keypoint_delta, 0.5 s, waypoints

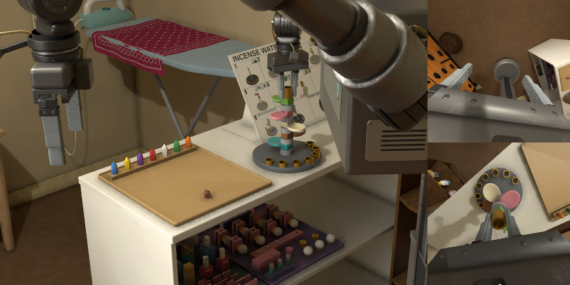R 194 696 1924, 0 100 0, -95 0 -32, 27. L -220 387 908, 0 100 0, 2 0 100, 110. Camera 1688, -1 40 92, 100 3 0

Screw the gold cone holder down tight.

R501499500475501482524500515 L501500499499500501499500501
